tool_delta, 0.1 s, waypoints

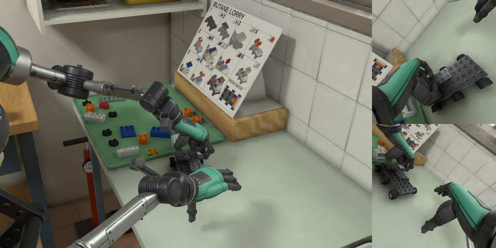R 60 608 725, 22 92 32, 68 -38 63, 96, tips 15 -12 123, 21 106 124, 4 106 125, -13 107 122, -28 104 102. L 29 642 926, 0 100 -1, -99 -1 -15, 8, tips 18 -30 105, 18 -63 106, 6 -45 63, -10 -43 57, -22 -41 51. Base. Camera 674, 1 49 87, 100 -1 0

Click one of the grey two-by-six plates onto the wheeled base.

R499502502500500500500r500500500 L497500516503499500492t500496499i501507500m500500500r500501501l501501501 B500500500
